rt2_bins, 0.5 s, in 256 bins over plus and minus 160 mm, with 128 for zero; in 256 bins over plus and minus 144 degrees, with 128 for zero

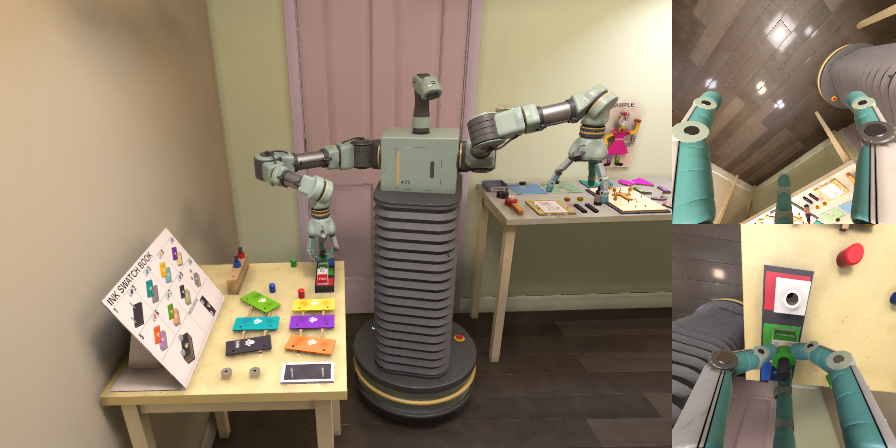R 416 -279 78, 0 0 -100, -16 -99 0, 19, tips 0 -18 145, 15 8 146, -15 10 145. L 361 476 336, 0 0 -100, 0 -100 0, 142, tips 0 82 147, 71 -41 147, -71 -41 147. Base. Camera 1708 129 777, -89 -25 -39, -25 97 -4

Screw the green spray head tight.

0 127 128 127 128 128 76 247 128 128 128 128 128 128 128 128 128 128 128 128 128 128 128 0 128 128 128 128 128 128 128 128 128 128 128 128
